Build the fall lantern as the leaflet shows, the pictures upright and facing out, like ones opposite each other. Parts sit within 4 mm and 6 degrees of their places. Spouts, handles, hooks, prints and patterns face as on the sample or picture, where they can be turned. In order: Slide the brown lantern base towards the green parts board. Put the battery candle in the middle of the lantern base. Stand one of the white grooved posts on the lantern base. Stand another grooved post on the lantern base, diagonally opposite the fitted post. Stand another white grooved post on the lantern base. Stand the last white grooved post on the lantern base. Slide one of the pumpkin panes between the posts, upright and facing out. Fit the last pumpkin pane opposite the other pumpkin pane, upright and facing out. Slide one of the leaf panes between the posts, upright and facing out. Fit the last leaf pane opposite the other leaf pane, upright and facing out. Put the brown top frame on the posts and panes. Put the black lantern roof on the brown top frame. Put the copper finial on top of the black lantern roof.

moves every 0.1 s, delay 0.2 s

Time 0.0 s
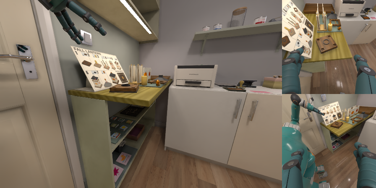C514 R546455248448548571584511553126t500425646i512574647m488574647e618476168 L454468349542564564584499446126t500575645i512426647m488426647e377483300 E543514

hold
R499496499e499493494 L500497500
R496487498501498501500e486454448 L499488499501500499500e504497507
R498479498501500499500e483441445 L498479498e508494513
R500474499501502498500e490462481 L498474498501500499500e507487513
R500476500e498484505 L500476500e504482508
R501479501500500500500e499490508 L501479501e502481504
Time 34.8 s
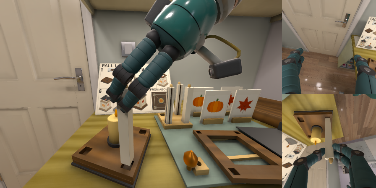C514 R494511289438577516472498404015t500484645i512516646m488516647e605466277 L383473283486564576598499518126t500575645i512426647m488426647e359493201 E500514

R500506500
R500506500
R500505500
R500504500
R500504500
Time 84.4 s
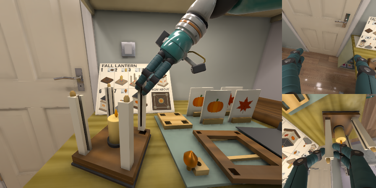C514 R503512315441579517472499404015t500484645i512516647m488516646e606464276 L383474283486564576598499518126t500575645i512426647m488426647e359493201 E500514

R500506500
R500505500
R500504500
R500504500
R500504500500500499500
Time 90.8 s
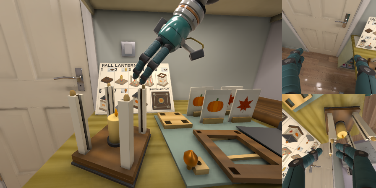C514 R502504318442579518470500405034t500474645i512525647m488525647e604460277 L383473283486564576598499518126t500575645i512426647m488426647e359493201 E500514

R500520500
R500516500
R500509500
hold
hold
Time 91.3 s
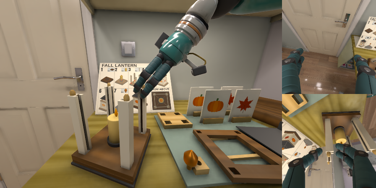C514 R503513315442579519469500405034t500474645i512525647m488525647e606464276 L383473283486564576598499518126t500575645i512426647m488426647e359493201 E500514

hold
hold
hold
R500500501
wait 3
R500504500t500505500i500495500m500495500
R500507500
R500508500t500505500m500495500
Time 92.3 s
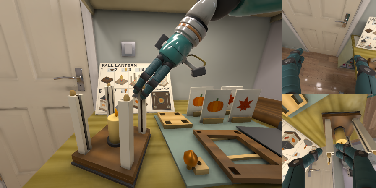C514 R503514315442579519469500405034t500474645i512525647m488525647e606464276 L383473283486564576598499518126t500575645i512426647m488426647e359493201 E500514

R500506500t500505500i500495500m500495500
R500504500t500505500i500495500m500495500
R500502500t500505500i500495500m500495500
R501501501500501500500t500505500i500501500m500500499
R501501502t500502499i500498499m500498499
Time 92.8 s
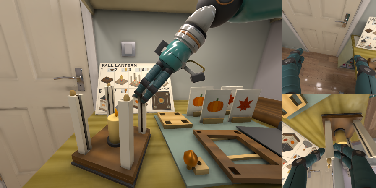C514 R503517315442579519469500405022t500480645i512519647m488519647e606466276 L383473283486564576598499518126t500575645i512426647m488426647e359493201 E500514

R502501503t500506497i500494498m500494498
Rt500510496i500489497m500489497
Rt500511495i500488496m500489496
Rm500490497
Rt500512495
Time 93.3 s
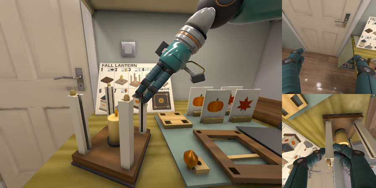C514 R503517315442579519469500405016t500484645i512517646m488517646e606466276 L383473283486564576598499518126t500575645i512426647m488426647e359493201 E500514

hold
Ri500490497
hold
Rt500509497i500492498m500493498
Rt500503499i500497499m500498499
Rt500499500i500501500m500501500
R500500501t500498500i500502500m500502500
Rt500497500i500503500m500503500
Rt500496500i500504500m500504500
R500500500t500493500i500506500m500506500
Rt500494500
hold
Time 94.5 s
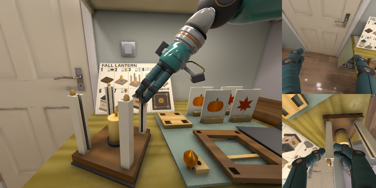C514 R504517316442579519468500405022t500481645i512520647m488520646e606466276 L383473283486564576598499518126t500575645i512426647m488426647e359493201 E500514

Rt500498500
R500499500
R500494500e500493499
R500486500
R500478500
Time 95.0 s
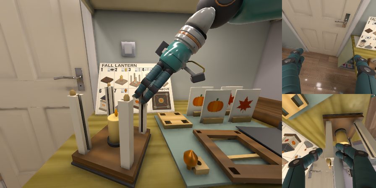C514 R504517316442579519469500405033t500475645i512525647m488525646e606466276 L383473283486564576598499518126t500575645i512426647m488426647e359493201 E500514

R503473500500499500500
R512470503500497500500
R523471506500496499500
R534477509500494498500
R544482513500492498500
